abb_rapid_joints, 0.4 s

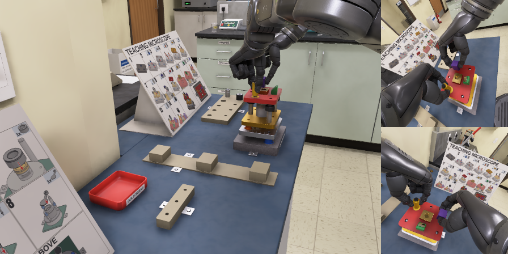R joints 114 39 -99 124 67 -67 100, 442 -43 176, 1 33 -95, 100 -2 0, 16, tips 16 31 124, 25 61 125, 7 62 125, -10 43 56, -22 41 51. L joints 125 38 -114 111 106 -42 26, 443 40 179, -13 -12 -98, -70 71 1, 2, tips 14 -34 123, 17 -58 126, 6 -45 63, -10 -43 56, -22 -42 51. Torso joints 259. Base. Camera 265 906 439, 36 -84 -40, -92 -38 -2
T_ROB_R: MoveAbsJ [114.4,39.4,-98.8,124.3,67.0,-67.2,100.2], vmax, fine, tool0;
T_ROB_R: g_MoveTo 15.8;
T_ROB_R: Set_thumb [15.9,30.9,123.7];
T_ROB_R: Set_index [24.7,61.5,125.4];
T_ROB_R: Set_middle [7.2,62.0,125.2];
T_ROB_R: Set_ring [-9.8,43.3,56.2];
T_ROB_R: Set_little [-21.5,41.5,50.9];
T_ROB_L: MoveAbsJ [125.4,38.1,-114.0,110.5,106.1,-41.5,26.4], vmax, fine, tool0;
T_ROB_L: g_MoveTo 2.0;
T_ROB_L: Set_thumb [13.9,-34.1,123.3];
T_ROB_L: Set_index [16.7,-57.5,125.6];
T_ROB_L: Set_middle [6.4,-44.6,62.9];
T_ROB_L: Set_ring [-10.4,-42.8,55.9];
T_ROB_L: Set_little [-21.9,-41.6,50.9];
Set_torso [259.5];
Set_base [0.0,0.0,0.0];

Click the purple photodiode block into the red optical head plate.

T_ROB_R: MoveAbsJ [114.1,39.0,-100.7,124.6,65.3,-66.3,101.4], vmax, fine, tool0;
T_ROB_R: g_MoveTo 1.0;
T_ROB_R: Set_thumb [19.4,62.0,110.0];
T_ROB_R: Set_index [21.3,45.1,119.5];
T_ROB_R: Set_middle [5.7,46.3,118.3];
T_ROB_R: Set_ring [-10.0,43.1,56.7];
T_ROB_R: Set_little [-21.2,41.5,50.7];
T_ROB_L: MoveAbsJ [124.3,37.9,-114.9,110.9,104.5,-40.4,27.1], vmax, fine, tool0;
T_ROB_L: g_MoveTo 0.0;
T_ROB_L: Set_thumb [20.3,-65.0,109.3];
T_ROB_L: Set_index [22.1,-25.9,108.8];
T_ROB_L: Set_middle [6.3,-44.6,62.7];
T_ROB_L: Set_ring [-10.5,-43.0,55.7];
T_ROB_L: Set_little [-21.5,-41.6,50.7];
Set_base [0.0,-0.1,0.0];
